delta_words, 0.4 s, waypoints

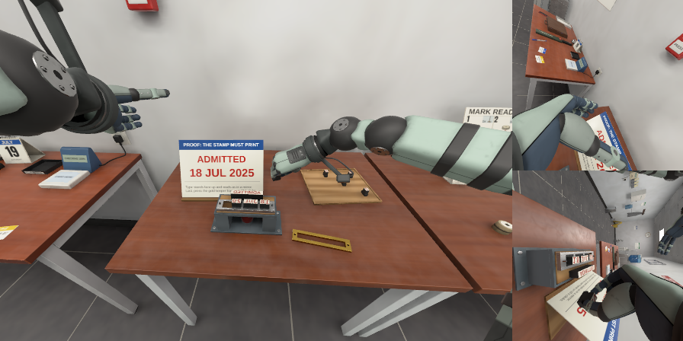R 63 309 377, -22 84 49, -95 -6 -32, 5, tips 13 27 104, 13 50 105, 5 38 53, -8 36 47. L -200 95 321, 37 22 90, 87 -42 -26, 81, tips 13 10 103, 18 -89 104, 3 -89 105, -11 -90 102. Base. Camera 475, 0 61 79, 100 0 0

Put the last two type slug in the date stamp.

R left 56 up 3 near 20 tipnear 1 ccw 29 tipright 11 close 5t501511497i502490497m500499501r500500500 L right 0 tipaway 0 B500500500
